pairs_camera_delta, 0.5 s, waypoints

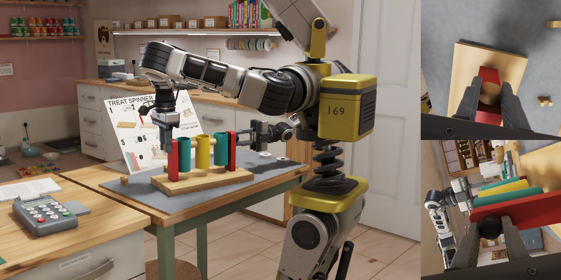R 93 -6 1665, -86 11 -49, -1 97 24, 30. L -144 25 1532, 0 97 24, -50 -20 84, 27. Base. Camera 1390, -1 -97 -23

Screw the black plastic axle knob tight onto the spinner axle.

R: position x=+0 y=-1 z=+0 rotation rx=-15.0 ry=+2.0 rz=-8.0 grip=-6 | L: position x=+0 y=+0 z=+0 rotation rx=+0.0 ry=+0.1 rz=+0.0 grip=-27 | base forward=+0 left=+0 turn_left=+0.0
